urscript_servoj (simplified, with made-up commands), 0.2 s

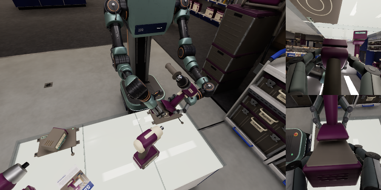R joints 39 3 68 38 -105 8, 606 -132 159, -1 56 -83, 100 2 -1, 68, tips 0 -44 145, 12 41 146, -12 41 147. L joints 40 -5 41 -112 84 -6, 603 -40 137, -1 -95 -31, 100 0 -3, 58, tips 0 40 145, 12 -35 147, -12 -35 147. Torso joints 459. Camera 1021 -396 746, -66 26 -71, 34 94 3
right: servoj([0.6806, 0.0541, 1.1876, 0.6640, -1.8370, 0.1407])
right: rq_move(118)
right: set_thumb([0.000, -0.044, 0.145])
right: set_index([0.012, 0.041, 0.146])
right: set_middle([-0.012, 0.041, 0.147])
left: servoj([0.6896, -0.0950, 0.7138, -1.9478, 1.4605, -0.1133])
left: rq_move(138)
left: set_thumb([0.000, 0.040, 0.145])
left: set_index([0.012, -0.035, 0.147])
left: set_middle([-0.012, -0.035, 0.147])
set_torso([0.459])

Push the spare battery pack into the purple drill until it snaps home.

right: servoj([0.6791, 0.0559, 1.1969, 0.6667, -1.8419, 0.1433])
right: rq_move(148)
right: set_thumb([0.000, -0.017, 0.140])
right: set_index([0.012, 0.020, 0.143])
right: set_middle([-0.012, 0.019, 0.143])
left: servoj([0.6833, -0.0967, 0.7405, -1.9645, 1.4661, -0.0914])
left: rq_move(167)
left: set_thumb([0.000, 0.013, 0.138])
left: set_index([0.012, -0.016, 0.142])
left: set_middle([-0.012, -0.011, 0.141])
